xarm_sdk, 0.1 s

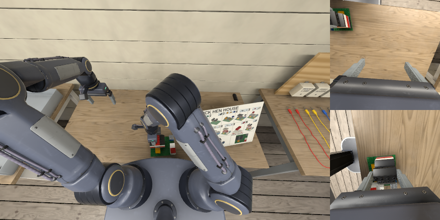R 312 76 124, 0 0 -100, 100 9 0, 62. L 437 345 307, 0 0 -100, 0 100 0, 110. Base. Camera 43 4 836, 55 1 -83, 2 -100 0
right.set_servo_cartesian([312.2, 75.5, 123.7, 180.0, -0.1, 94.9])
right.set_gripper_position(482)
left.set_servo_cartesian([437.2, 344.9, 307.1, -180.0, -0.1, -180.0])
left.set_gripper_position(850)
base.move(0.0, 0.0, 0.0)

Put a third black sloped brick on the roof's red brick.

right.set_servo_cartesian([312.1, 75.2, 122.1, 179.9, -0.1, 94.9])
right.set_gripper_position(409)
left.set_servo_cartesian([437.4, 345.1, 306.9, -180.0, -0.1, -180.0])
base.move(0.1, 0.1, 0.0)
